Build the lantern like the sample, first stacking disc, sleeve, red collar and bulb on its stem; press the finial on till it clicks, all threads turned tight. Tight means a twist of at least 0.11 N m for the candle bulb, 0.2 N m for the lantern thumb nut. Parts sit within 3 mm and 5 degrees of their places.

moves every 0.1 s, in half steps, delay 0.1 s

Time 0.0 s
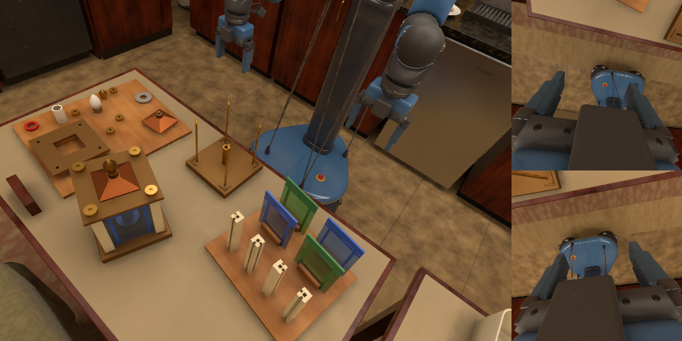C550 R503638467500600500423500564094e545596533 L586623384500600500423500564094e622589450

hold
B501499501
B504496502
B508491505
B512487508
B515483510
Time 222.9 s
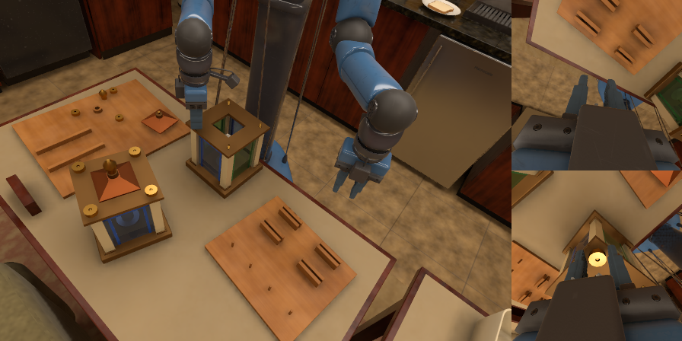C550 R482645405501600501464499593034e476593484 L571638353500600500407500538028e573590432

R498498502500388500500
R500500502500386500500
R500500500500386498500
R500500500500388498500
R500500500500388500500
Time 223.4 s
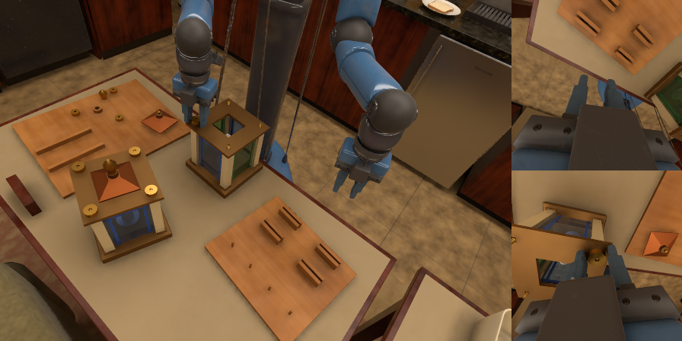C550 R482644405501600501401501513034e476593484 L571638353500600500407500538028e573590432

R500500500500386500500
R500498500500386498500
R500498500500388498500
R500500500498388498500
R500500500498388500500
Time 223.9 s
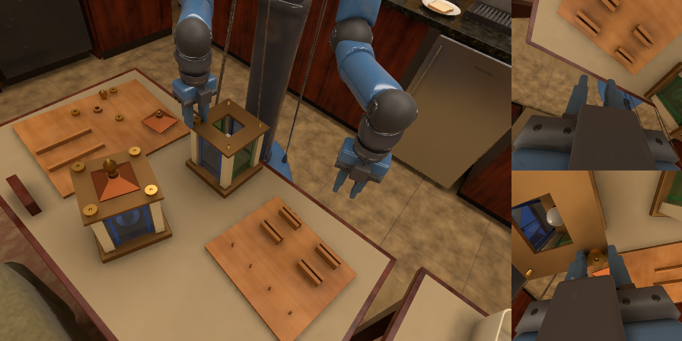C550 R482645405501600501441501420034e476593484 L571638353500600500407500538028e573590432

R500500502500386500500
R500498502500386500500
R500500500500388498500
R500500500500396498482
R500500500500434498500
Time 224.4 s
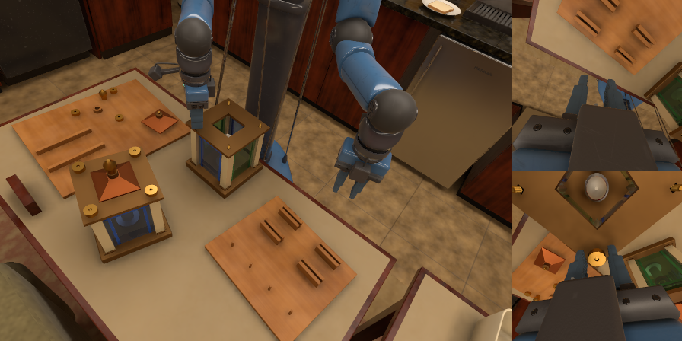C550 R482645405501600501540501408034e476593484 L571638353500600500407500538028e573590432

R500498500500476500500
hold
hold
hold
R500498500498508500492
R500498500498548500500
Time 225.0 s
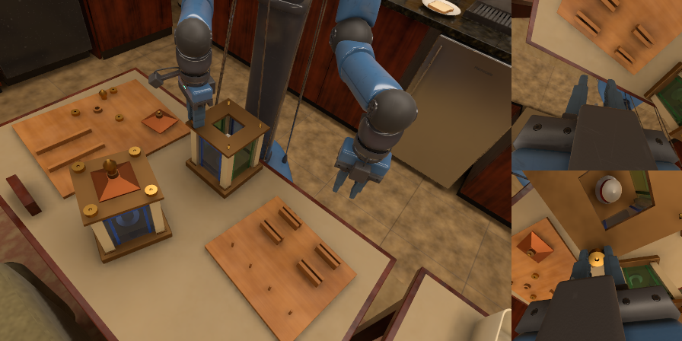C550 R482645405501600501549501413023e476593484 L571638353500600500407500538028e573590432

R500498500500590502500
R500498500500610502500
R500498500500612502500
R500498500500612502500
R500498500502614502500
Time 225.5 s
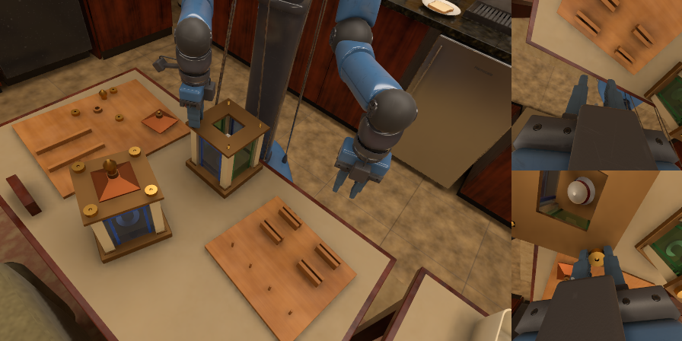C550 R482645405501600501464501407023e476593484 L571638353500600500407500538028e573590432

R500498500502614502500
R500498500502612502500
R500498500502614502500
R500498500502614502500
R500498498500612502500
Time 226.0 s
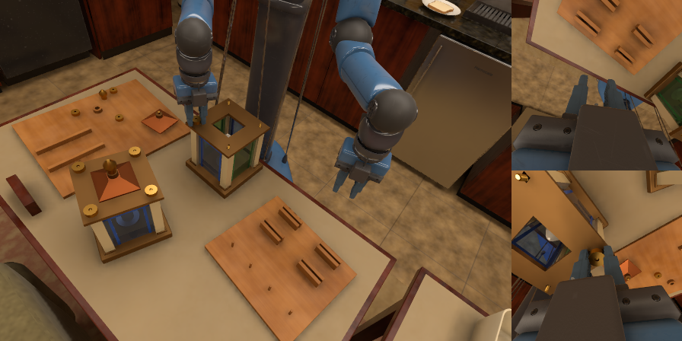C550 R482645405501600501401501487023e476593484 L571638353500600500407500538028e573590432

R500498498500614502500
R500498498500614502500
R500498498500612502500
R500498498500612502500
R500498500500614502500
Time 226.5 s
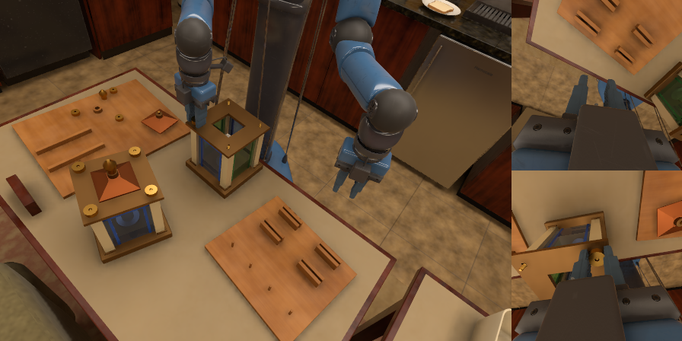C550 R482645405501600501441500581023e476593484 L571638353500600500407500538028e573590432

R498498500500614502500
R498498500502614502500
R498498500502612502500
R498498500502612502500
R500500500502614502500
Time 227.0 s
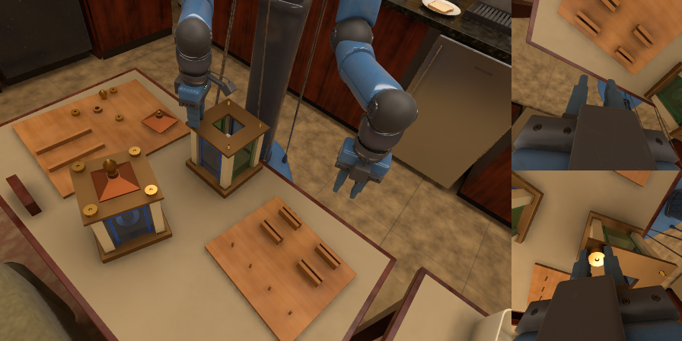C550 R482645405501600500542499591023e476593484 L571638353500600500407500538028e573590432

R500500500502606502500
R500500500502564502500
R498498500502524502500
hold
R500498500500500500500
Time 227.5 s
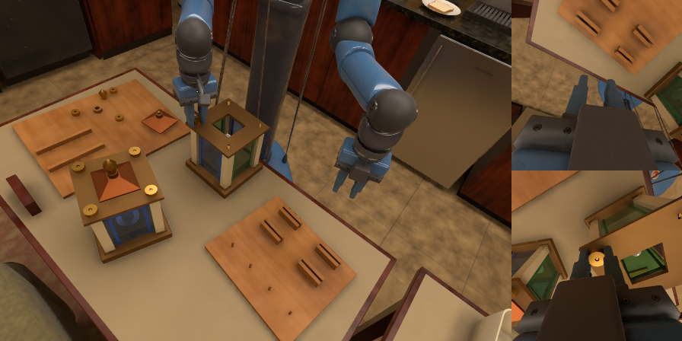C550 R482645405501600501587499549023e476593484 L571638353500600500407500538028e573590432

hold
R500498500500498500511
hold
hold
hold
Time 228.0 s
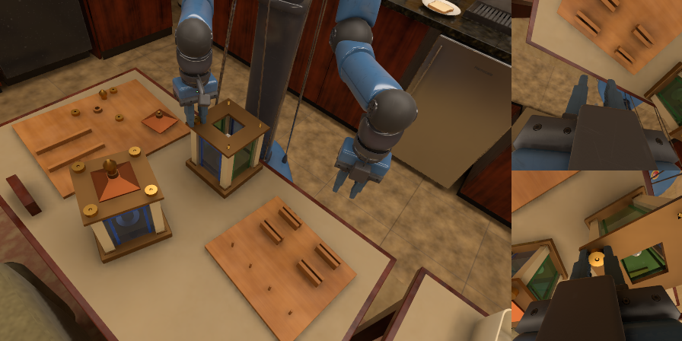C550 R482645405501600501587499549030e476593484 L571638353500600500407500538028e573590432

R500500500500492500500
R500500500500454500500
R498500502500410498500
R500500502500390498500
R500500500500388500500
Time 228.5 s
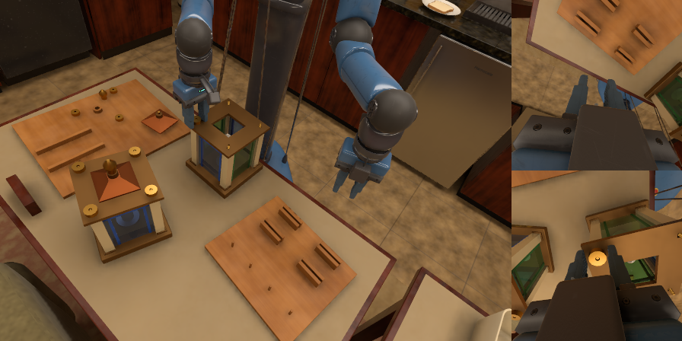C550 R482645405501600501556499583034e476593484 L571638353500600500407500538028e573590432

R500500500500388500500
R500500500500388498500
R500500500500386498500
R500498500500386498500
R500498502500388498500
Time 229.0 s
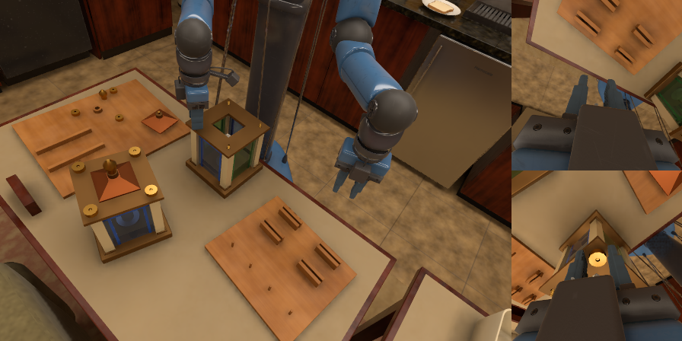C550 R482645405501600501454499589034e476593484 L571638353500600500407500538028e573590432

R500500500498386498500
R500500500498386498500
R500500500500388500500
R500500502500388500500
R500500502500386500500
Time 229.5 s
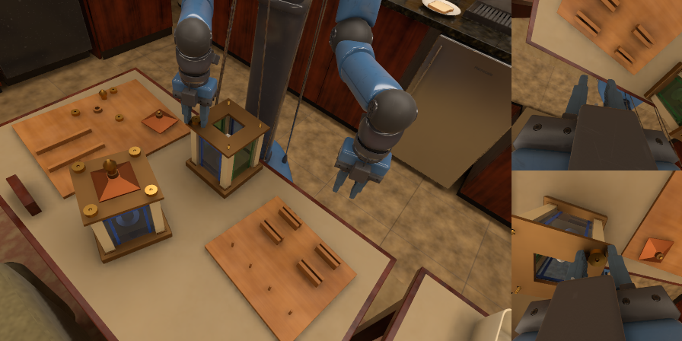C550 R482645405501600501400501503034e476593484 L571638353500600500407500538028e573590432

R500498500500386498500
R500498500500388498500
R500500500498388500500
R500500500498388500500
R500500500500386498500
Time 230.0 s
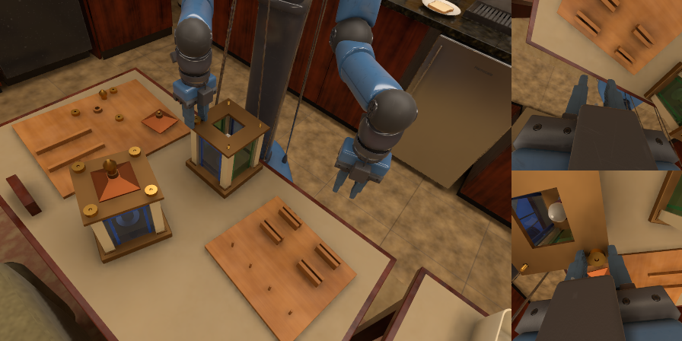C550 R482645405500600501450501414034e476593484 L571638353500600500407500538028e573590432

R500500500500386498500
R500500500500388500500
R500498502500396500482
R500498502500434500500
hold
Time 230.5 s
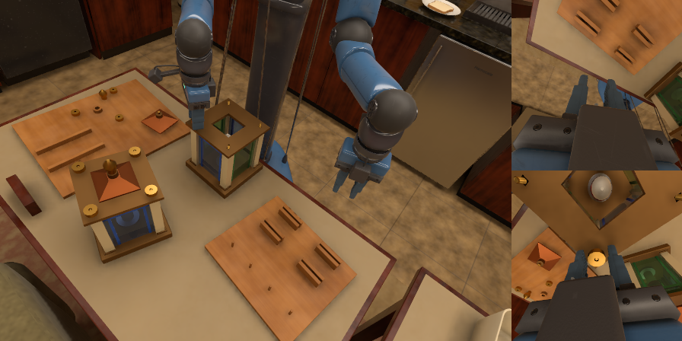C550 R482645405500600501545501411034e476593484 L571638353500600500407500538028e573590432

R500500500500496500500
hold
hold
R500500500500508498492
R500500500500546500500
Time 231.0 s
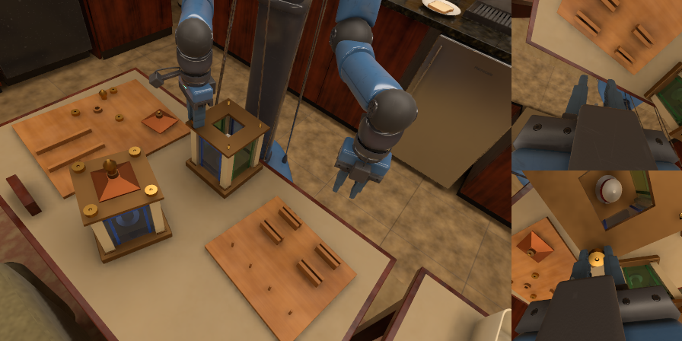C550 R482645405500600501549501413023e476593484 L571638353500600500407500538028e573590432

R500500500500586500500
R500500500500604502500
R500500500500608502500
R500500500500610502500
R500500500500608502500
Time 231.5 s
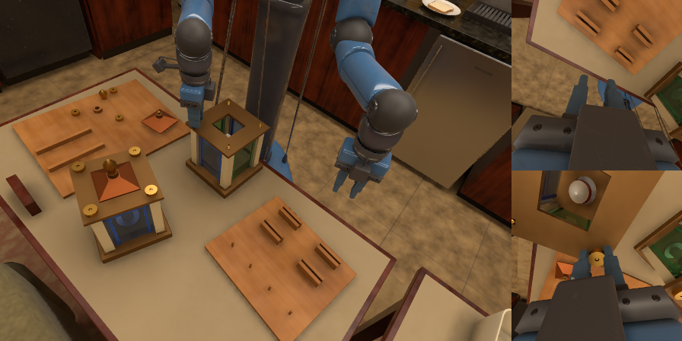C550 R482645405501600501467501405023e476593484 L571638353500600500407500538028e573590432

R500500500502608502500
R500500500502610502500
R500500500502608502500
R500500500500608502500
R500500500500608502500
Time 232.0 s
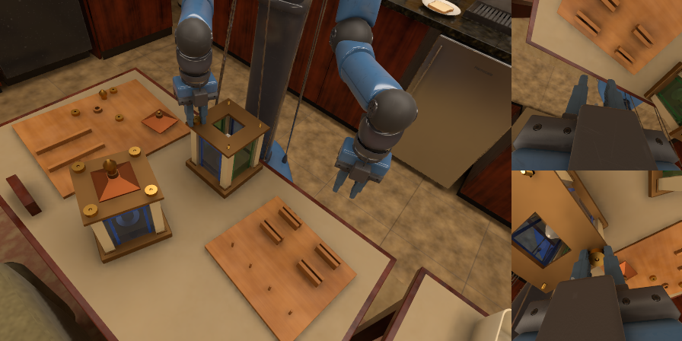C550 R482645405501600501402501479023e476593484 L571638353500600500407500538028e573590432

R500500500500608500500
R500500500500610502500
R500500500502610502500
R500500500502608502500
R500500500500608502500
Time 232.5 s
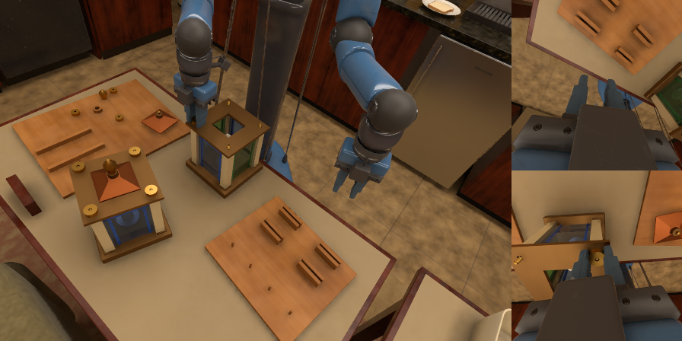C550 R482645405501600501432500573023e476593484 L571638353500600500407500538028e573590432

R500500500500608502500
R500500500500608502500
R500500500502608502500
R500500500502610502500
R500500500502610502500
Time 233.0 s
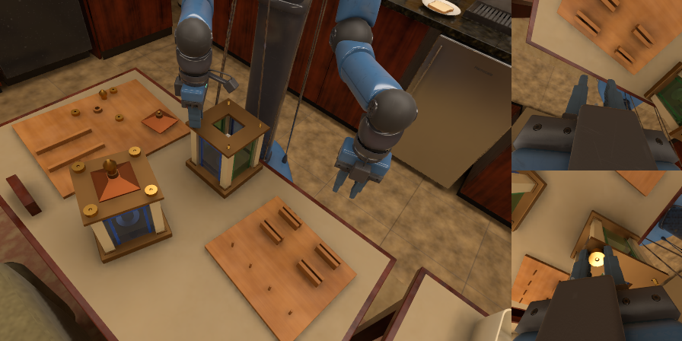C550 R482645405501600501526499596023e476593484 L571638353500600500407500538028e573590432

R500500500502602502500
R500500500500564500500
R500500500500524500500
hold
hold
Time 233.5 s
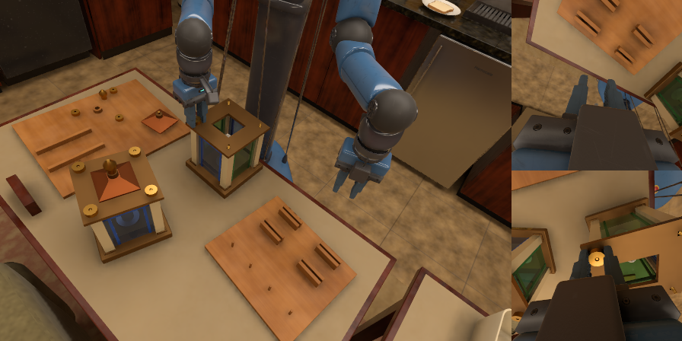C550 R482645405501600501575499566023e476593484 L571638353500600500407500538028e573590432

hold
hold
R498500498
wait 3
R498500498500526500500
R498500498500546500500
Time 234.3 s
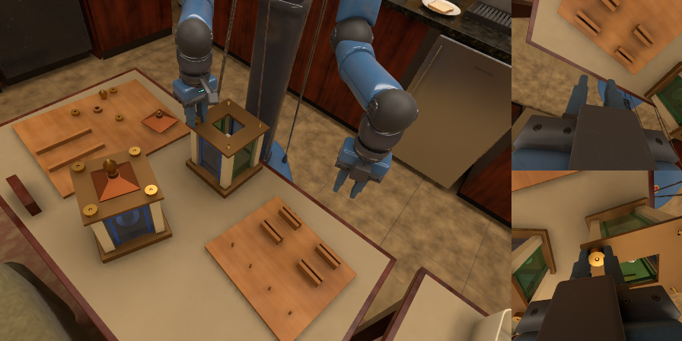C550 R482645405501600501576499565023e476593484 L571638353500600500407500538028e573590432

R498500498500536500500
hold
hold
R498500498500504500514
hold
hold
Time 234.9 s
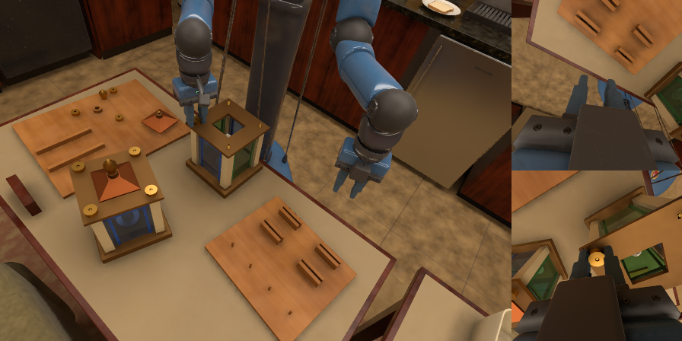C550 R482645405501600501587499549024e476593484 L571638353500600500407500538028e573590432

hold
hold
R500500500
R500496502
R500478502
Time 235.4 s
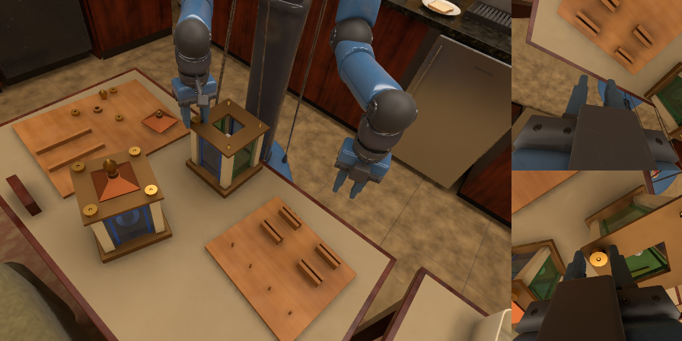C550 R482645405501600501588499548038e476593484 L571638353500600500407500538028e573590432

R497462503500496500500
R478462513500474500500
R459476526500450500500
R439510537500430500500
R424540544500414500503
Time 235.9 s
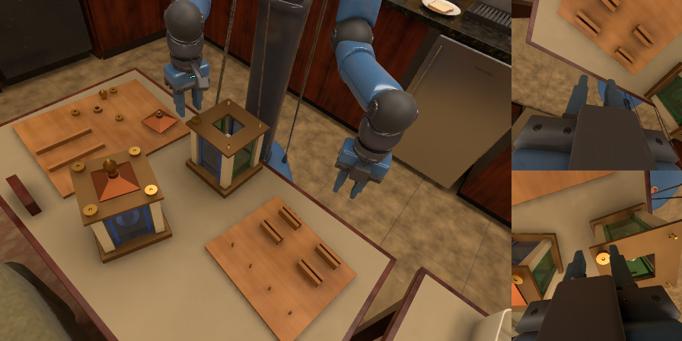C550 R471640411501600501560499580038e474594488 L571638353500600500407500538028e573590432

R419556549500406502500
R421558549498406502500
R421560549500406500500
R421558549500406500500
R422556546498406500500
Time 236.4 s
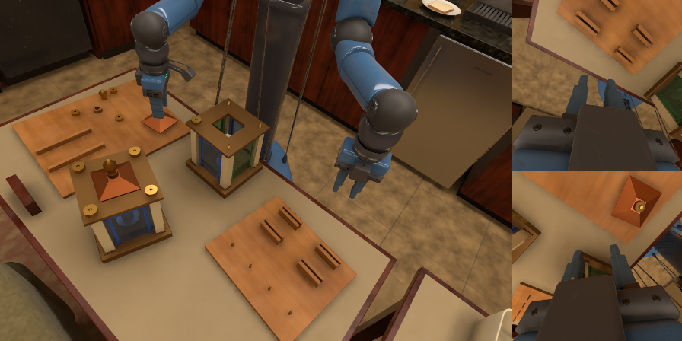C550 R449657425500600500476500597041e472596500 L571638353500600500407500538028e573590432

R424556546498408502500
R424556546500410502500
R424554546500410502500
R424554546500410500503
R424556546500408500500
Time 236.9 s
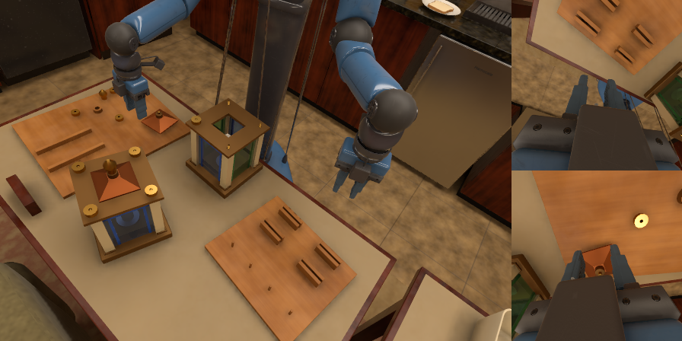C550 R431670436501600500415501553041e471596503 L571638353500600500407500538028e573590432

R427552541500414502500
R438542535500428502500
R453532527500444502500
R467522518500462502500
R482512510500478502500
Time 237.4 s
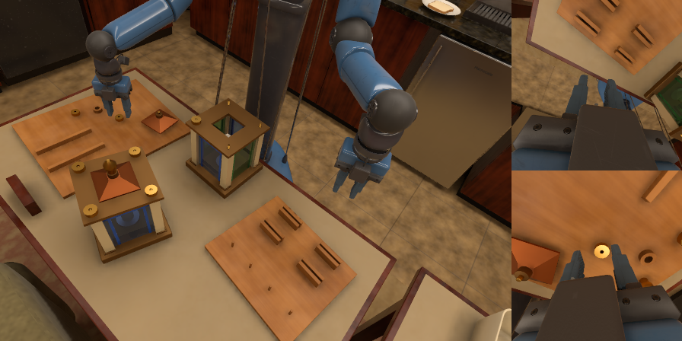C550 R416681445500600500400500495044e467596500 L571638353500600500407500538028e573590432

R493504504500490500500
hold
hold
hold
hold
R502508500
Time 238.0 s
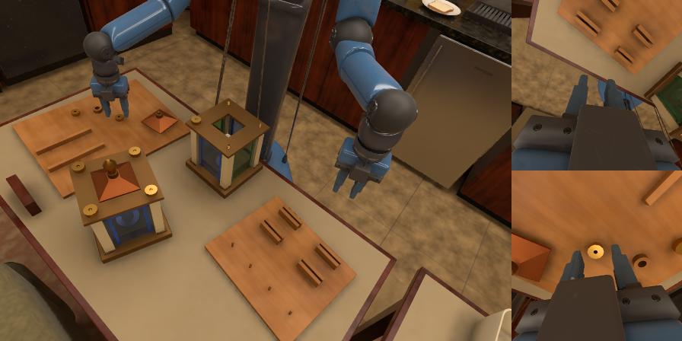C550 R415682445500600500400500491044e466596500 L571638353500600500407500538028e573590432

R503518497
R502520498
R500518500
hold
R500502500
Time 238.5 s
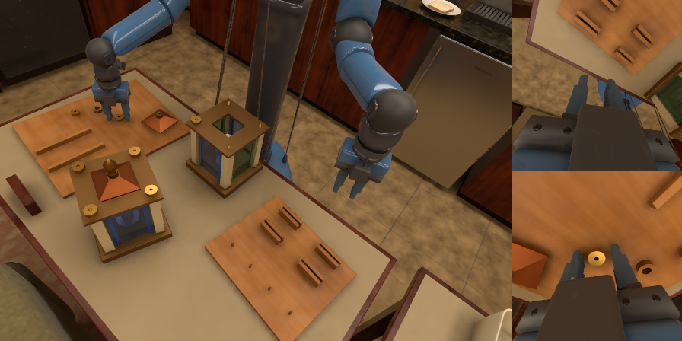C550 R415687445501600500400501491044e465596498 L571638353500600500407500538028e573590432

hold
R500500500500500502460
R500500500500500502460
R500500500500500500460
hold
R500500500500500500460
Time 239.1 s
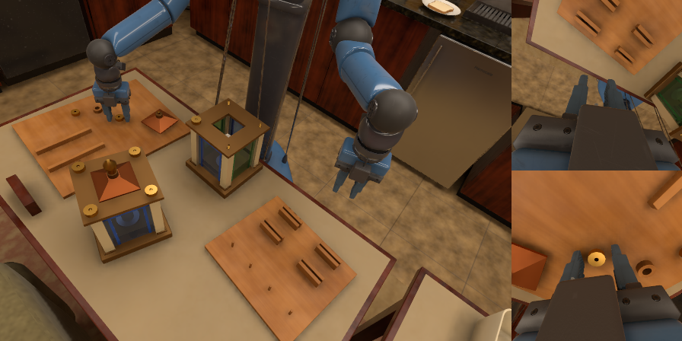C550 R415687445500600500400500491033e465596498 L571638353500600500407500538028e573590432

hold
hold
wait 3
R502480500500498500500
R505460497500494500500
R515444484500482500500
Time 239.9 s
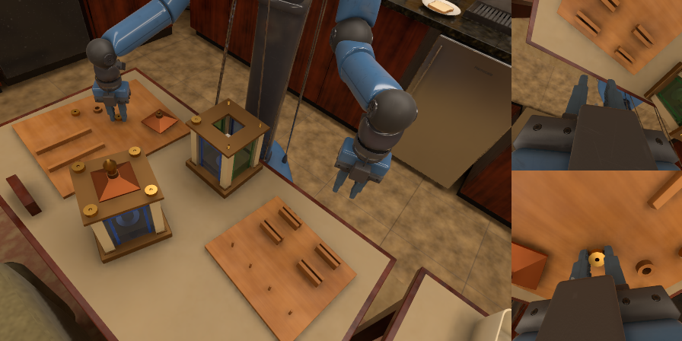C550 R416682445500600500401500489024e467596500 L571638353500600500407500538028e573590432

R527438467500468500500
R545444447500450500500
R559452433500434498500
R563456424500424498500
R564458422500422500500
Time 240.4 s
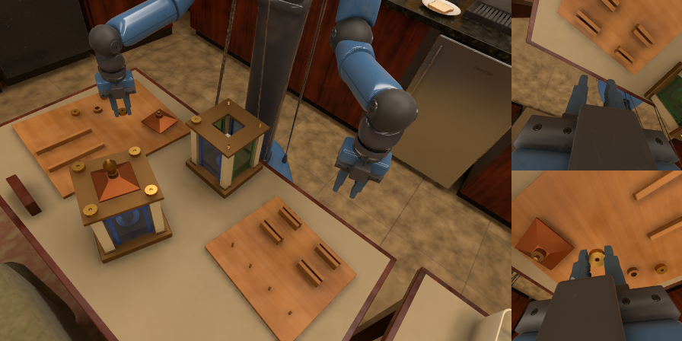C550 R427669432500600500415500448024e468596498 L571638353500600500407500538028e573590432

R567458423500422500500
R569458427500422498500
R574456430500422498500
R577456433500422500500
R580456439500422500500
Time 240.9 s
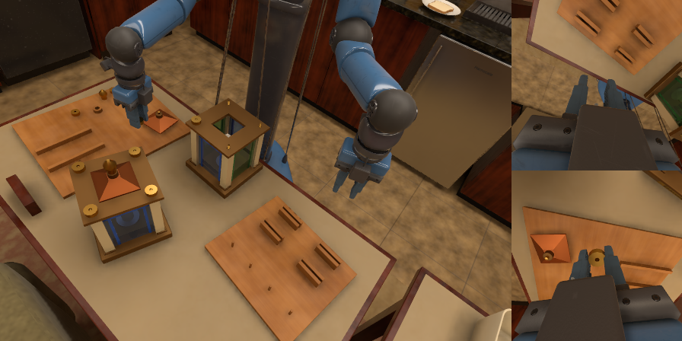C550 R446657412499600500473500404024e469594487 L571638353500600500407500538028e573590432

R581456442500420498500
R585456448500420498500
R590458453500422500500
R593458458500422500500
R594456464500422498500
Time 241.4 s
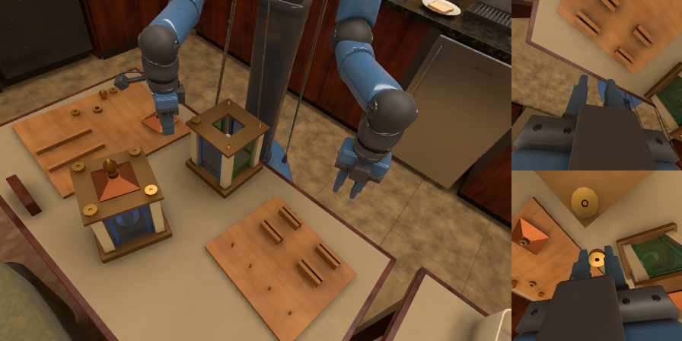C550 R472644396499600500553500415024e474591476 L571638353500600500407500538028e573590432

R593458466500422498500
R593458468500424500500
R592460471500428500500
R586468472500432498500
R567494479502446500500
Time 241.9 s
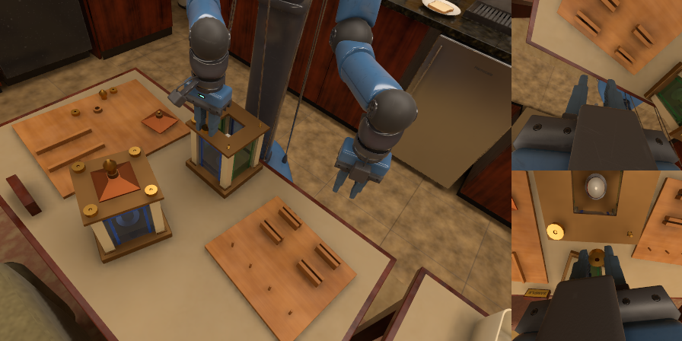C550 R497634387500600499596500470024e482586465 L571638353500600500407500538028e573590432

R548518485500460500500
R526530490500478498500
R509530496500492498500
R500518500
hold
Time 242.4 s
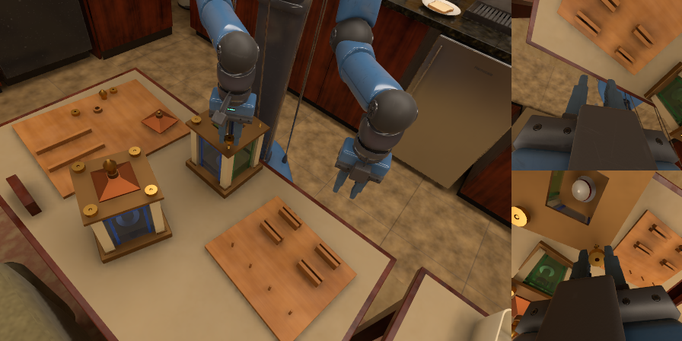C550 R504640385500600500599500490024e485584462 L571638353500600500407500538028e573590432

hold
hold
R500500500
R500504502
R500508502502500500500
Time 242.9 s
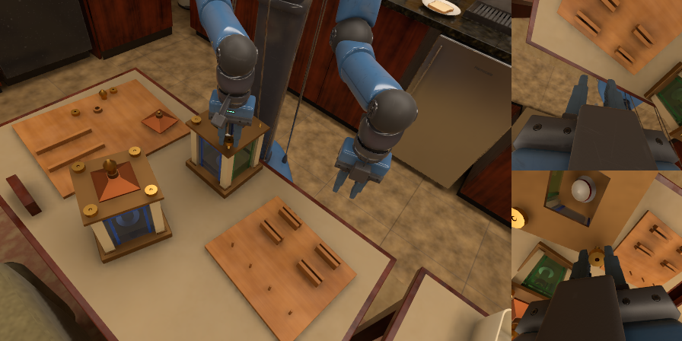C550 R504640385500600500599500489024e485584463 L571638353500600500407500538028e573590432

R500510502
R500508500
R500510502
R500510502
R500510500
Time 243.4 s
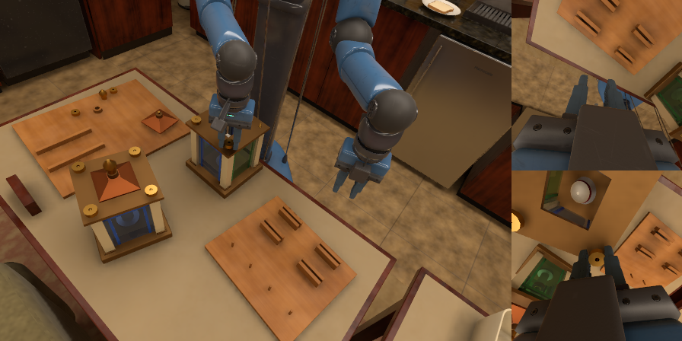C550 R504643385500600501599500490024e485584462 L571638353500600500407500538028e573590432

R500508500
hold
hold
R500502500500546502500
R500502500500594502500
R500502500500612500500
